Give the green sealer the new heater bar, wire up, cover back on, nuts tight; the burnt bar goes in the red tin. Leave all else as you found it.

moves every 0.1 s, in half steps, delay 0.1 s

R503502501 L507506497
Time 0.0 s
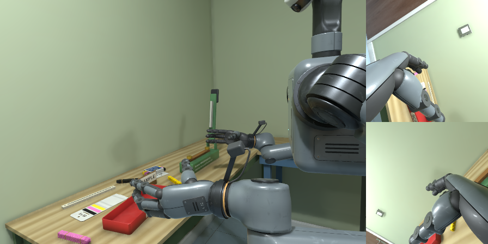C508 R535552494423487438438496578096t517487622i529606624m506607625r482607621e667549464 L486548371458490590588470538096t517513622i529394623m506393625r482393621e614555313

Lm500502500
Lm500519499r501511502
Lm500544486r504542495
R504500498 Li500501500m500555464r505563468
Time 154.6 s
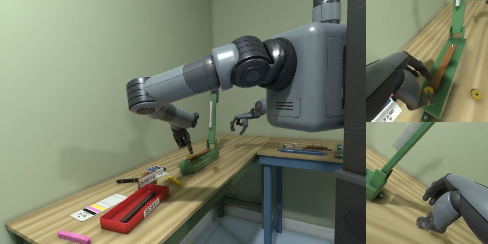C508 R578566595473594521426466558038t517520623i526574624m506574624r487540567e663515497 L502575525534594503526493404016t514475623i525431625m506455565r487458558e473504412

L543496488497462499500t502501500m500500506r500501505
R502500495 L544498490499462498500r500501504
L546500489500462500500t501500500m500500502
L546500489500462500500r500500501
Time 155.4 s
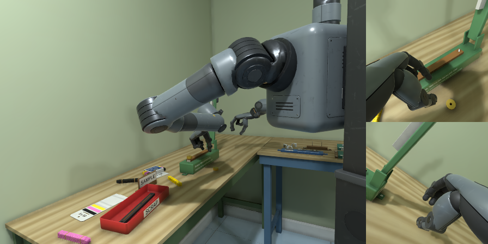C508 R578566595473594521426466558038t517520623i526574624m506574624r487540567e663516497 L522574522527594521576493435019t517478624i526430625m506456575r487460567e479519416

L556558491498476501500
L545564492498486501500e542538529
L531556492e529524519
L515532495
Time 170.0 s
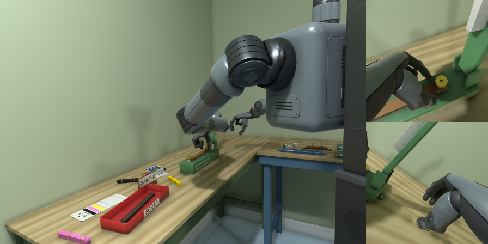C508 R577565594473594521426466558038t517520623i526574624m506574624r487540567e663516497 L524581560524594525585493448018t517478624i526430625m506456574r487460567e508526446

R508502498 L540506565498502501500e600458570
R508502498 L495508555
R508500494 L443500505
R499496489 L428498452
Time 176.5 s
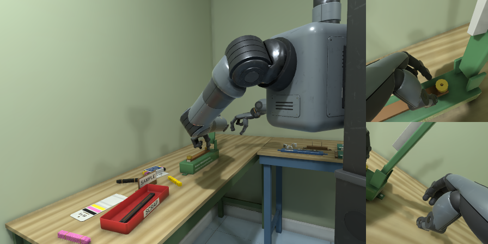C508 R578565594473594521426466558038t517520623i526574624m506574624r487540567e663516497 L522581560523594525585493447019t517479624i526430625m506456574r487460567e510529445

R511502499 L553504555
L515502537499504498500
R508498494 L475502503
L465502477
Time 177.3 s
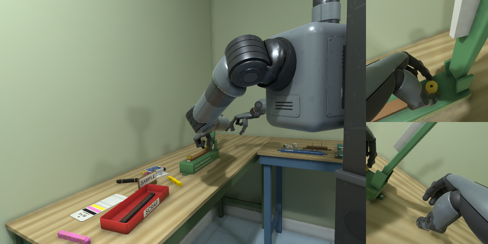C508 R578565594473594521426466558038t517520623i526574624m506574624r487540567e663516497 L525582566524594525585493447018t517478624i526430625m506456574r487460567e516526450

hold
hold
Lt500495500i499505500
Lt500494500
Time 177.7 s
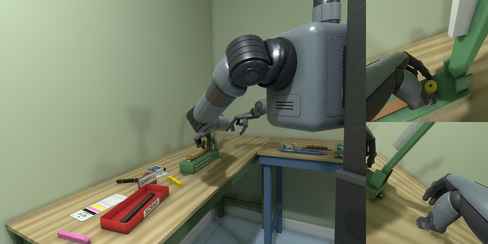C508 R578566595473594521426466558038t517520623i526574624m506574624r487540567e663516497 L525582566523594525585493447018t517478624i526430625m506456574r487460567e516526450

R503500496 Li499506500
Lt500500499i499506500
Lt500501500i499506500
Lt501492498i499507498r500500499
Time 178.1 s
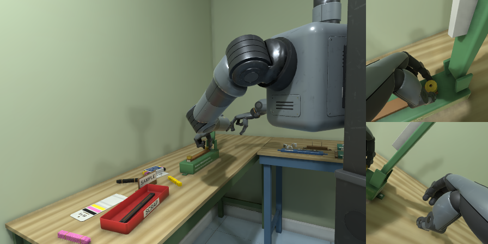C508 R578566595473594521426466558038t517520623i526574624m506574624r487540567e663516497 L526582566523594525585493447012t516474624i525435625m506456574r487460567e516526450

Lt502481495i499515494m500500497r500500497
Lt503472490i498523489
Lt503473491m500500497r500500497
Li498524489m500500497r500500497
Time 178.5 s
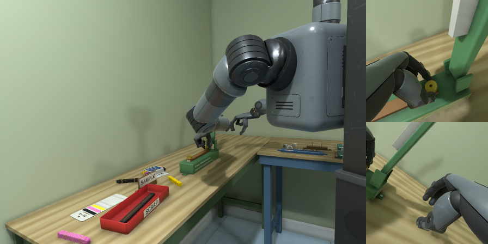C508 R578566595473594521426466558038t517520623i526574624m506574624r487540567e663516497 L525582566523594525585493447009t516472623i525438625m506456572r487460564e516526450

Lm500500497r500500497
Lm500500497r500500497
Lm500500497r500500497
hold
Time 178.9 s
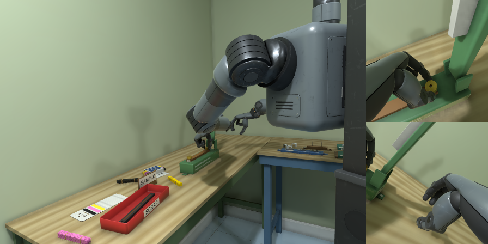C508 R578566595473594521426466558038t517520623i526574624m506574624r487540567e663516497 L526582566523594525585493448009t515472623i525438625m506456569r487460561e516526450

Lt505474491m500500497r500499498
L500500496503512501500
L499498498503528501500
L497498499501536502500m500499498r500499499
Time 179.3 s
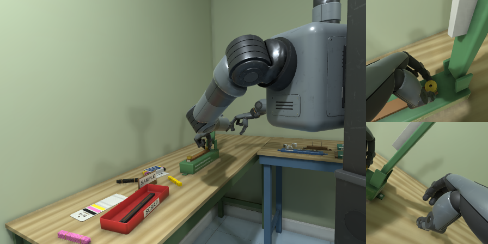C508 R578566595473594521426466558038t517520623i526574624m506574624r487540567e663516497 L525582566524594524583493445009t516472623i525438625m506456565r487459558e515526449

L497498499501536502500
L499498498502528499500
L499498498502520499500t502473491i498523490r500499499
L501498497500516500500
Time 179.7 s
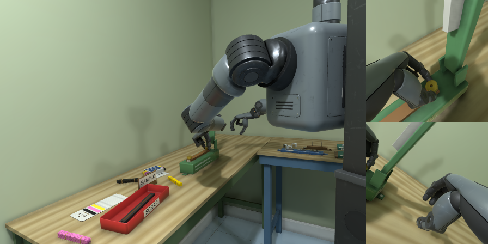C508 R578565595473594521426466558038t517520623i526574624m506574624r487540567e663516497 L525582566528594518569493428010t517473624i525438625m506455564r487458557e511525448

L501498497500514500500
L504496498502512499500
L504496498503512501500
L504496498501522502500
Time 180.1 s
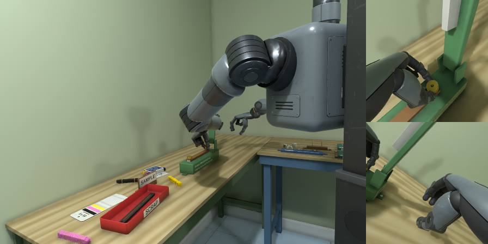C508 R578566595473594521426466558038t517520623i526574624m506574624r487540567e663516497 L524582566531594515561493421008t516472623i525439624m506455563r486457557e510525448

L504496498501532502500
L505496497502524499500
hold
L504498494500498500500
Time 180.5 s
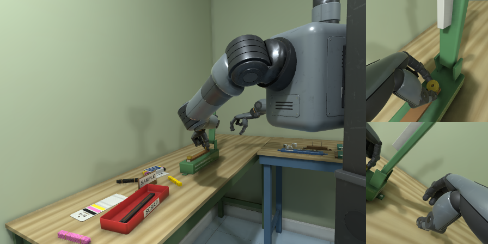C508 R578566595473594521426466558038t517520623i526574624m506574624r487540567e663516497 L524583567533594510547493412010t519473624i525439624m506455563r486457557e509523448

hold
hold
hold
Lt499473490
Lt499479493i499517493
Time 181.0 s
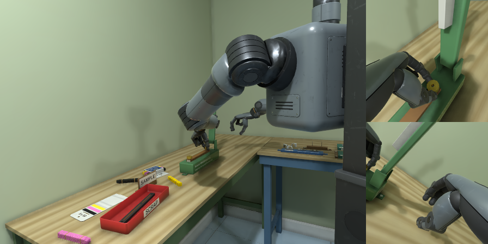C508 R578566595473594521426466558038t517520623i526574624m506574624r487540567e663516497 L524583567533594510549493413010t519473624i525439624m506455563r486457557e509523448

Lt499493498i499506498
L504496494t500501500i500499500
L504492494t500501500i500499500
L506488493t500502500i500498500
L501470488t501502500i500498500
R501498493 L493452477501500502500t501506500i501495500m500500502r500501502
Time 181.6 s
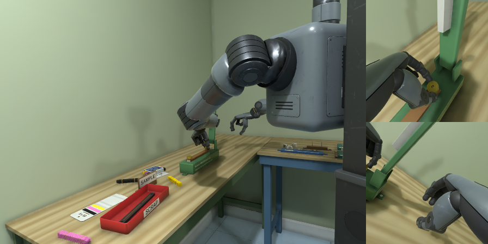C508 R578566595473594521426466558038t517520623i526574624m506574624r487540567e663516497 L525581567533594510548493413014t518475624i525435625m506455563r486457557e508523448

L486444451504496505500t499509500i501489500m500501506r500501505
R498498492 L484446425508494507500t498512499i501485500m500502507r500501505
L486452409511492508500t498512499i501486500m500501507r500501505
L488462404512492507500t499508500m500500505r500501505e447512430
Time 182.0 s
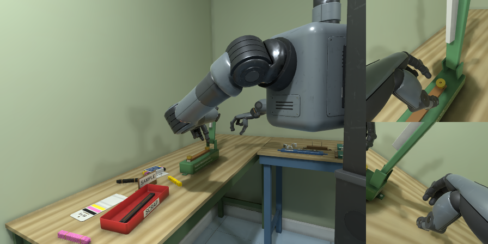C508 R578566595473594521426466558038t517520623i526574624m506574624r487540567e663516497 L522569556528595516551499414029t518486624i526423625m506457570r487459561e498524439

L491466402512492507500m500499504r500501504
L491468402511492508500t500501500r500500503
L491468402511490510500
R505500496 L492468404511490510500r500500501
